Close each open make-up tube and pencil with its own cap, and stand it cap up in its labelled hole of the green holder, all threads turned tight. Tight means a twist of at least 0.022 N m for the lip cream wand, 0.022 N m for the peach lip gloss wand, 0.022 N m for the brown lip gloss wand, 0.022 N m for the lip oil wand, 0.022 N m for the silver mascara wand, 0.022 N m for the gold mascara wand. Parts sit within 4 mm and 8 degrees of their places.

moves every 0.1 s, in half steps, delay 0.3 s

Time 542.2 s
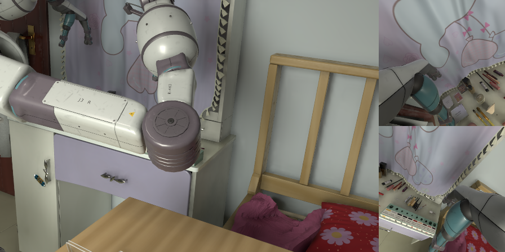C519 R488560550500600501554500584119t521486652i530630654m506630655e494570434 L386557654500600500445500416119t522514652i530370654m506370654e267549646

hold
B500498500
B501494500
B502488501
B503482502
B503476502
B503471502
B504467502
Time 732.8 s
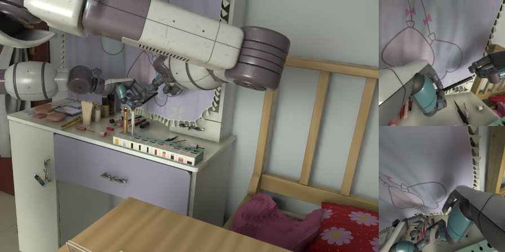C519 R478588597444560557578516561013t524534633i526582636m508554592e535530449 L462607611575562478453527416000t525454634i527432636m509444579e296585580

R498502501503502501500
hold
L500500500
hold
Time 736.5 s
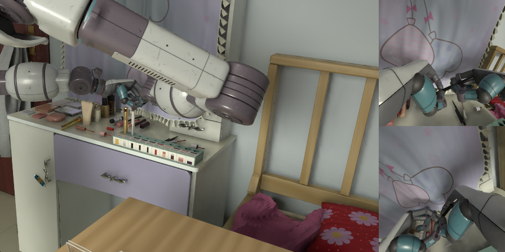C519 R467601606443551565579511561000t524544632i528568635m508554589e527550454 L463607610576560476453525415000t524454633i527432636m509444579e297586579

hold
Rm501500496 Lt500494497i501507496
Lt500498499i500502499
Rm500501497 L500500500502502499500t500501500i500499500
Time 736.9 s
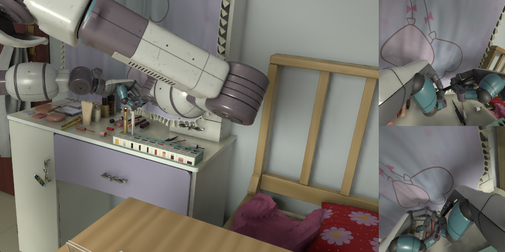C519 R468601606443551565579510561000t524544633i527568635m508554584e527550454 L463607610576560476453525415000t524454633i527432636m509444579e297586579

L500500500500500500500
Lt500501500i500499500
Lt500501500i500498500
Lt500504500i499496500
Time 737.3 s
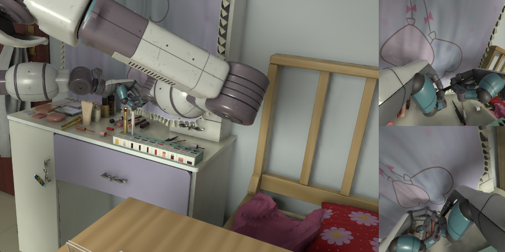C519 R468601606443551565579510561000t524544633i527568635m509555580e527550454 L463607610576560476453526416000t524455634i527431636m509444579e297585579

Lt500508500i499492500m500501505
Lt500512501i499490500m500502509
L495496502t500512501i499489500m500502509
R499500498 L488490503t500510501i499489500m500500507
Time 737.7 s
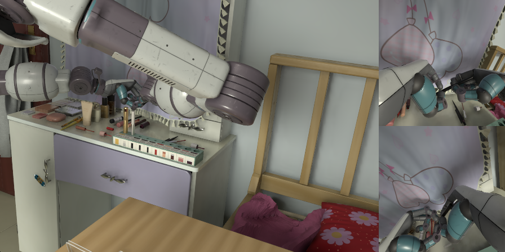C519 R468601606443551565579510561000t524544633i527568635m509555579e527550454 L463607610576560476453525415001t524458634i527428636m509444579e297586579

R498500495494502496500 L479484507t500509500i499489499m500499505
R496500486486504489500 L471478513t498510505i498489503m500499504
R492498473474508481500 L461470521t496511511i497491507
R489502461462510473500e516448541 L454462529t497511515i497489514
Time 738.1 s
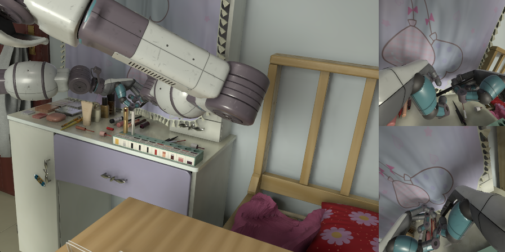C519 R467601606443551565579511561000t524544633i527568635m509555579e527550454 L461606611576560476453525415020t524471635i526415636m509446590e296585580

R484502450451514465500e512446562 L446454535t499506511i498495511
R483502446445516461500e502454582 L441452539t500502505i499497507
R480506445445516459500e490468596 L451462533t500503501i500498503
R482512449446516458500e482478607 L469474523
